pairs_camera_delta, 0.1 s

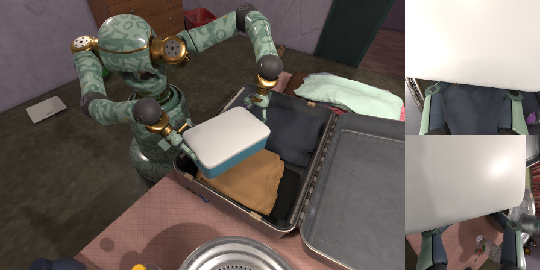R -29 61 559, 61 69 38, 42 12 -90, 31, tips 0 -22 96, 0 20 96. L 164 -39 641, -12 86 50, -52 -49 70, 27, tips 0 19 96, 0 -19 97. Camera 666, -4 -68 -74

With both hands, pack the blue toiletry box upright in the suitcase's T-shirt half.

R: position x=+29 y=+9 z=+39 rotation rx=+0.4 ry=-1.3 rz=-2.9 grip=+1 thumb thumb_x=+0 thumb_y=+1 thumb_z=+0 index index_x=+0 index_y=+1 index_z=+1 | L: position x=+13 y=+11 z=+39 rotation rx=-0.6 ry=-1.8 rz=-0.2 grip=+13 thumb thumb_x=+0 thumb_y=+5 thumb_z=+1 index index_x=+0 index_y=-8 index_z=+1
